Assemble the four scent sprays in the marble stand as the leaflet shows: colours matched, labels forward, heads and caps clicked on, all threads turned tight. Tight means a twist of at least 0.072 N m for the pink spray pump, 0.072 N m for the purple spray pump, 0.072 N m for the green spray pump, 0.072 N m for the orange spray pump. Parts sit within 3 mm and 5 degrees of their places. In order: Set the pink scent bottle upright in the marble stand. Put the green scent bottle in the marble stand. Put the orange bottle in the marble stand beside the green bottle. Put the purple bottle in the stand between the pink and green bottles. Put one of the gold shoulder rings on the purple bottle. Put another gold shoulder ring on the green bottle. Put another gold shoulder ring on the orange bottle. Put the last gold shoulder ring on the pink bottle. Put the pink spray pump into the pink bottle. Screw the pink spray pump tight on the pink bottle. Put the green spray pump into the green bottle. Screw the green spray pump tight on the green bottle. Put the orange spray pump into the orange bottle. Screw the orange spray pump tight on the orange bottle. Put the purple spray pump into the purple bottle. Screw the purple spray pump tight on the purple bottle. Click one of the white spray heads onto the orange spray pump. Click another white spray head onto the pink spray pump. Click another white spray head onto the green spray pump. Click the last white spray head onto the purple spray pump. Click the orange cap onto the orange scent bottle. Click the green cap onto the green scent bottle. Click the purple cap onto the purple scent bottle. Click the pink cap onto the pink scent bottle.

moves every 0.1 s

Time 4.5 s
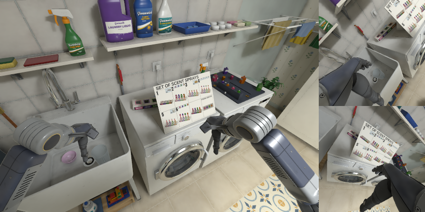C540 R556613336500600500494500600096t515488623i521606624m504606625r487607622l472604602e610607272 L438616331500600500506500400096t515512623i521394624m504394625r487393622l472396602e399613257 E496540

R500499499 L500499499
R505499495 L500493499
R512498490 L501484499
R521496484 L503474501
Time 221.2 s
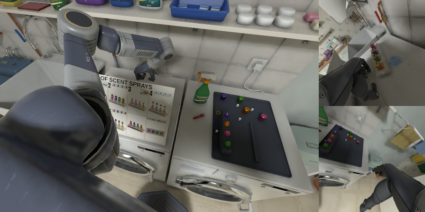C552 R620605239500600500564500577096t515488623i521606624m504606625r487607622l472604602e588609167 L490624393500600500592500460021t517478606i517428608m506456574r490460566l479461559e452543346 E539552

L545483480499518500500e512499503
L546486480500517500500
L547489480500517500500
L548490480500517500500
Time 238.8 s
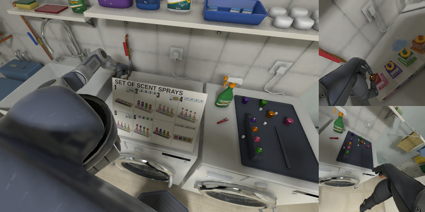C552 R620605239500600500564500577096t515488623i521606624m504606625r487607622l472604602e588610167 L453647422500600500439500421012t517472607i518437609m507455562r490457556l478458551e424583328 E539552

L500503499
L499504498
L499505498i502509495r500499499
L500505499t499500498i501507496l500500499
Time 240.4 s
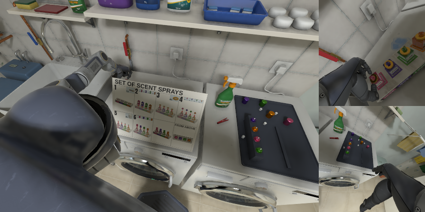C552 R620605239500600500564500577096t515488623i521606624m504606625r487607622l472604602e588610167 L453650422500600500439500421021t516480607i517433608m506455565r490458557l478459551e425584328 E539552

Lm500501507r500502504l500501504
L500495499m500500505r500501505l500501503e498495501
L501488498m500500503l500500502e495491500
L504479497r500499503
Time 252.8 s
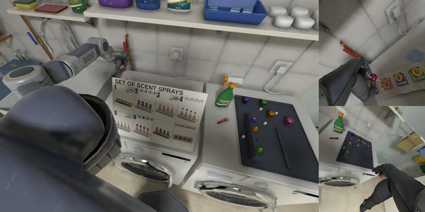C552 R620605239500600500564500577096t515488623i521606624m504606625r487607622l472604602e589609166 L453630421500600499469500405009t518470607i518438609m507455562r489457556l478458551e416568324 E539552

L498507500
hold
L500500498
hold
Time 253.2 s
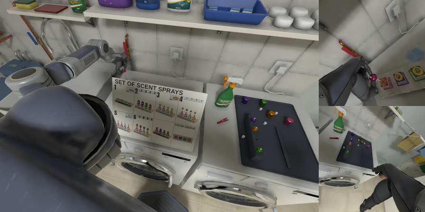C552 R620605239500600500564500577096t515488623i521606624m504606625r487607622l472604602e589609166 L453631421500600500469500405009t518470607i518438609m507455562r489457556l478458551e416570325 E539552

hold
hold
hold
L501499498
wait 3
L501498499
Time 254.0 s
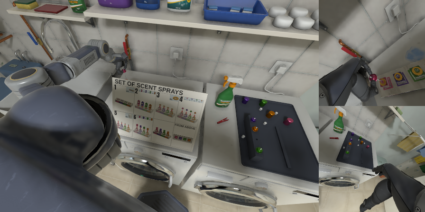C552 R620605239500600500564500577096t515488623i521606624m504606625r487607622l472604602e589609166 L453631421500600500469500405009t518470607i518438609m507455562r489457556l478458551e416570324 E539552

hold
hold
hold
L499500499
L498503499
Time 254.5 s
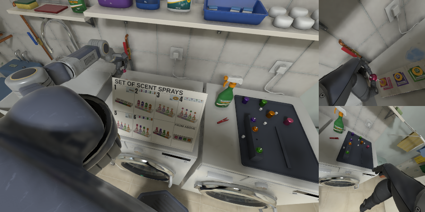C552 R620605239500600500564500577096t515488623i521606624m504606625r487607622l472604602e589609166 L453632421500600500469500405009t518470607i518438609m507455562r489457556l478458551e416570325 E539552

L498506500
L498509500e502501502
L499511499e502502502
L499514499
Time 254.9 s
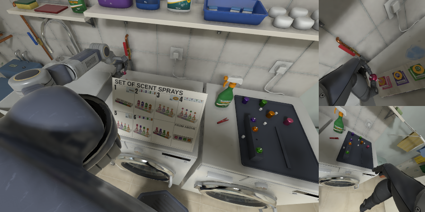C552 R620605239500600500564500577096t515488623i521606624m504606625r487607622l472604602e589609166 L453636421500600500469500405009t518470607i518438609m507455562r489457556l478458551e417571325 E539552

L500516499
L500516498
L501515498
L501514498
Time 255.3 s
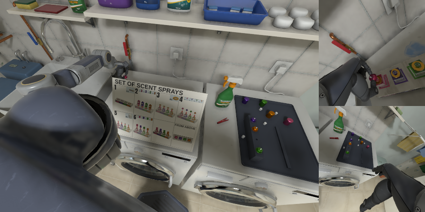C552 R620605239500600500564500577096t515488623i521606624m504606625r487607622l472604602e589609166 L453644421500600500469500405009t518470607i518438609m507455562r489457556l478458551e418576325 E539552

L500511499
L500509499
L500507499
L500505499
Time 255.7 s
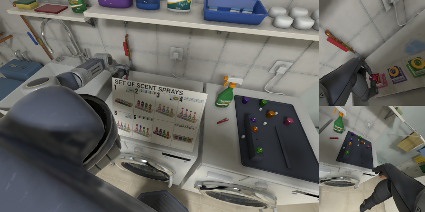C552 R620605239500600500564500577096t515488623i521606624m504606625r487607622l472604602e589609166 L453648421500600500469500405009t518470607i518438609m507455562r489457556l478458551e419578325 E539552

L500503498
hold
hold
hold
Lt500493498i501506498m500500501
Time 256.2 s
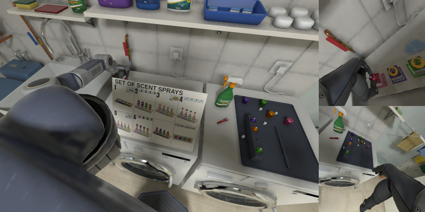C552 R620605239500600500564500577096t515488623i521606624m504606625r487607622l472604602e588609167 L453648421500600500469500405009t518470607i518438608m507455562r489457556l478458551e419579325 E539552

Lt500500499i500499499m500500502r500500501l500500501
Lt501503500i500495500r500501502l500501502
Lt501503500m500500503r500501503
Ll501501502
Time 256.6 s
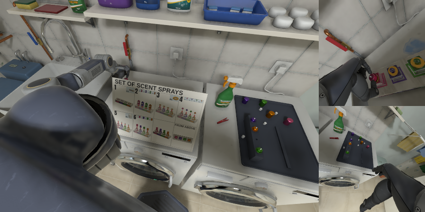C552 R620605239500600500564500577096t515488623i521606624m504606625r487607622l472604602e589609167 L453649421500600500469500405013t519472606i518433608m507455565r490458558l477459553e419579325 E539552

Lr500500502l501500502
Lm500500502
Lt500499500i500502500r500500501
Lt500495499i501507498r500500501l500500501
Lt500491498i501511497
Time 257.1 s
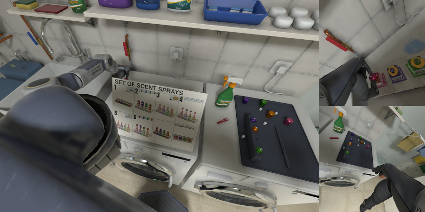C552 R620605239500600500564500577096t515488623i521606624m504606625r487607622l472604602e589609167 L453649421500600500469500405010t519471606i518436608m507455568r490458560l478459555e419579325 E539552

Lt498491498i501510497m500500501r500500501
Li502509497
Lt498492498
Lt498492497i503509496
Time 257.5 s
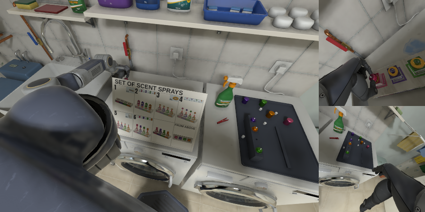C552 R620605239500600500564500577096t515488623i521606624m504606625r487607622l472604602e588609167 L453648421500600500469500405008t516469607i519437609m507455568r490458561l478459555e419579325 E539552

Lt497492497i503509496
Lt497491497i503510496l501500501
Lt497490497i503510496r500500501
Lt499490497i502510496
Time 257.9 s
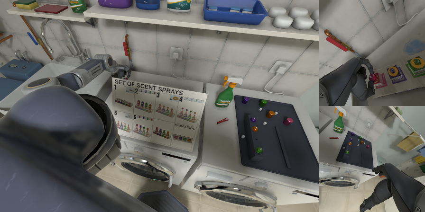C552 R620605239500600500564500577096t515488623i521606624m504606625r487607622l472604602e588609167 L453648421500600500469500405004t510467606i525440608m507455568r490458562l478459556e419579325 E539552

Li501509497
Lt498500500i503501500
Lt497502500i503499500
Lt496504500i503496500
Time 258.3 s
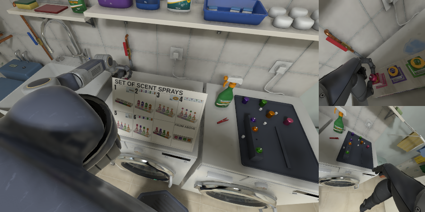C552 R620605239500600500564500577096t515488623i521606624m504606625r487607622l472604602e589609167 L453648421500600500469500405004t507467606i529441608m507455568r490458562l478459556e419579325 E539552

Lt498504500i501495500
Lt503504500i497494501m500500501
Lt509504500i492494501
Lt512503500i490496501
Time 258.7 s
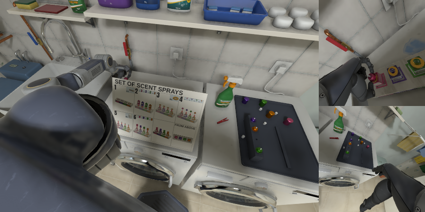C552 R620605239500600500564500577096t515488623i521606624m504606625r487607622l472604602e589609167 L453648421500600500469500405012t511472606i524435608m507455569r490458562l478459556e419579325 E539552

Lt509501500i492498501
Lt505497500i496503500
Lt502493499i499508498
Lt501491498i501511497
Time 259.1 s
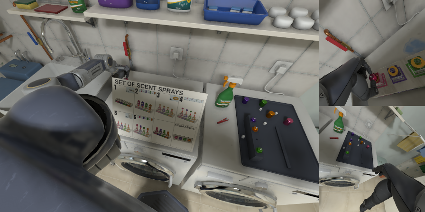C552 R620605239500600500564500577096t515488623i521606624m504606625r487607622l472604602e589609166 L453649421500600500469500405009t518470606i518436608m507455569r490458562l478459556e419579325 E539552

L500499499t499492498
Lt498492497
Li503509496
Lt497492497
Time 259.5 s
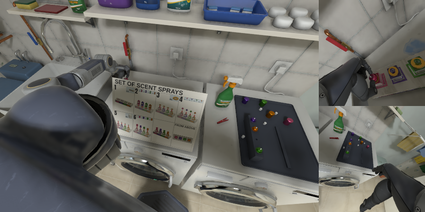C552 R620605239500600500564500577096t515488623i521606624m504606625r487607622l472604602e588609167 L453648421500600500469500405008t515469607i520436609m507455569r490458562l478459556e419579325 E539552

Lt497491497i503510495
Li503511495
Lt499490497i503511496
Lt499490497
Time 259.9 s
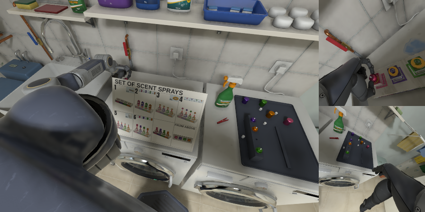C552 R620605239500600500564500577096t515488623i521606624m504606625r487607622l472604602e588609167 L453648421500600500469500405006t510468607i527439609m507455569r490458562l478459556e419579325 E539552

Lt500490497
Lt497499500i501501499
Lt496503500i503498499
hold
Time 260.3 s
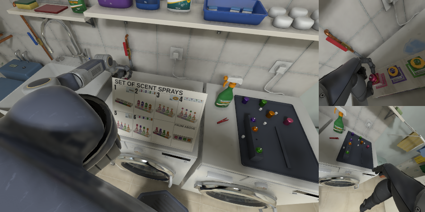C552 R620605239500600500564500577096t515488623i521606624m504606625r487607622l472604602e588609167 L453648421500600500469500405005t506467606i530439608m507455569r490458562l478459556e419579325 E539552

Lt501504500i499496500
Lt507504500i494495500
Lt511504500i489495500
Lt511503500i490497500
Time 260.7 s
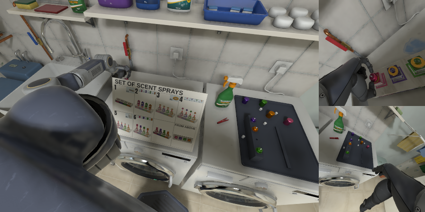C552 R620605239500600500564500577096t515488623i521606624m504606625r487607622l472604602e589609166 L453649421500600500469500405013t514472606i522433609m507455569r490458562l478459556e419579325 E539552

Lt507499500i494502499
Lt503495499i498508498
Lt501491498i501511497
Lt499491498i502510498
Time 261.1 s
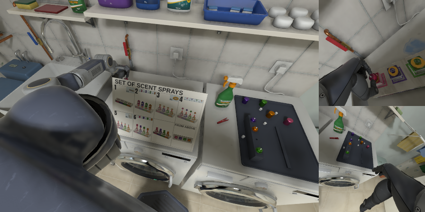C552 R620605239500600500564500577096t515488623i521606624m504606625r487607622l472604602e589609167 L453649421500600500469500405007t518469606i518439607m507455569r490458562l478459556e419579325 E539552

Lt498493498
Lt498493498i502507498
Lt498493497i502507497
Lt497492497i502507497
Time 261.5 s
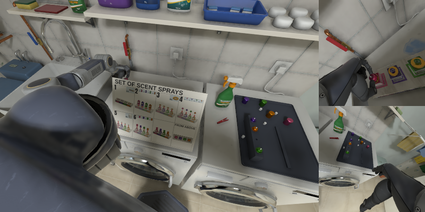C552 R620605239500600500564500577096t515488623i521606624m504606625r487607622l472604602e589609167 L453648421500600500469500405007t515469607i521439608m507455569r490458562l478459556e419579325 E539552

Lt497491497i502508497
Lt497491497i502508497
Lt499490497i502508497
Lt500490497i500508497
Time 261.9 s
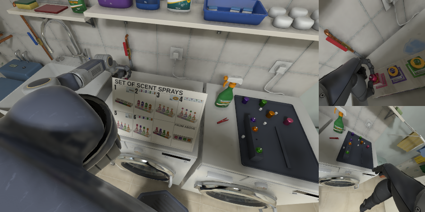C552 R620605239500600500564500577096t515488623i521606624m504606625r487607622l472604602e589609167 L453648421500600500469500405003t509466607i526441608m507455569r490458562l478459556e419579325 E539552

Lt498499500i503500500
Lt497503500i504498500
Lt497504500i504496500
Lt499504500i501495500
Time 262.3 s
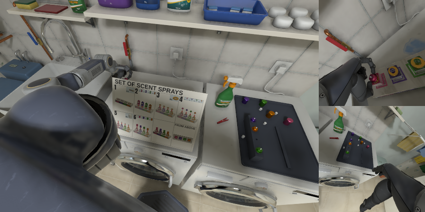C552 R620605239500600500564500577096t515488623i521606624m504606625r487607622l472604602e589609167 L453649421500600500469500405006t505468606i530439608m507455569r490458562l478459556e419579325 E539552

L500500499t505504500i496494501
Lt510504500i491495500
Lt512503500i489497500
Lt508500500i492500500
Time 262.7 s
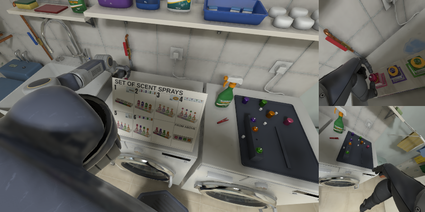C552 R620605239500600500564500577096t515488623i521606624m504606625r487607622l472604602e589609167 L453649421500600500469500405014t516473607i520433608m507455569r490458562l478459556e419579325 E539552

Lt504496499i497505499
Lt501492498i500510498
Lt501490497i501510497
Lt499490497
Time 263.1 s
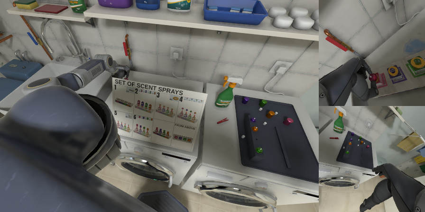C552 R620605239500600500564500577096t515488623i521606624m504606625r487607622l472604602e589609167 L453649421500600500469500405011t518472607i518436609m507455569r490458562l478459556e419579325 E539552

Lt498490497i502510496
Li503510496
Lt497489496i504510496
Li504511496
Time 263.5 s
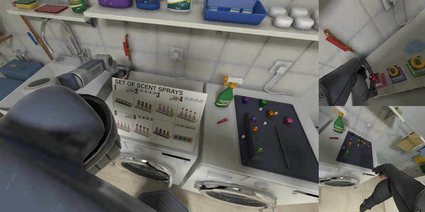C552 R620605239500600500564500577096t515488623i521606624m504606625r487607622l472604602e589609167 L453649421500600500469500405011t514471608i521436610m507455569r490458562l478459556e419579325 E539552

Lt497488496
Lt498487496i501511495
Lt499487496i500511495
Li499511495
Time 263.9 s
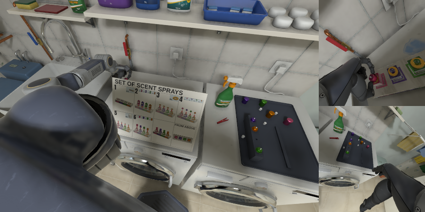C552 R620605239500600500564500577096t515488623i521606624m504606625r487607622l472604602e588609167 L453648421500600500469500405007t507469608i528439610m507455569r490458562l478459556e419579325 E539552

Lt498498499i502502499
Lt498501499i503499499
Li502498499
Lt503503499i498496499
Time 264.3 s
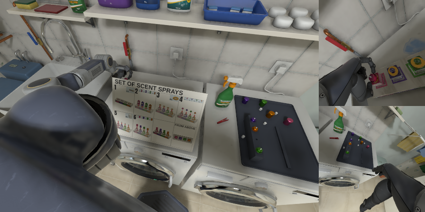C552 R620605239500600500564500577096t515488623i521606624m504606625r487607622l472604602e589609166 L453649421500600500469500405008t505469607i531438609m507455569r490458562l478459556e419579325 E539552

Lt508503500i492495500
Lt512503500i489496500
Lt510502500i491498500
Lt506498499i495503499
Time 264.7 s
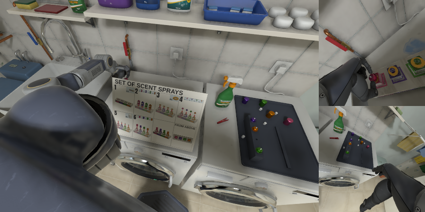C552 R620605239500600500564500577096t515488623i521606624m504606625r487607622l472604602e589609167 L453649421500600500469500405013t517473607i519434608m507455569r490458562l478459556e419579325 E539552

Lt502494498i498508498
Lt501490498i501511498
Lt499492498i502509497
Lt498492498
